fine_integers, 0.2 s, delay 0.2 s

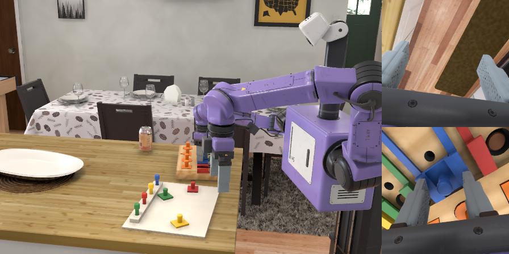R 353 -563 64, 0 0 -100, 54 84 0, 46. L 441 225 304, 0 0 -100, 0 100 0, 94. Base. Camera 659 1235 757, -13 -95 -29, -99 13 2
35316,-56251,6438,-8843,-30135,-14,4634,44092,22522,30386,-2,31413,3,9400,0,0,0

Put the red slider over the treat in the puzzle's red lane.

35280,-56276,7598,-8863,-30145,-21,4627,44095,22530,30380,-8,31410,4,9400,-9,2,-2
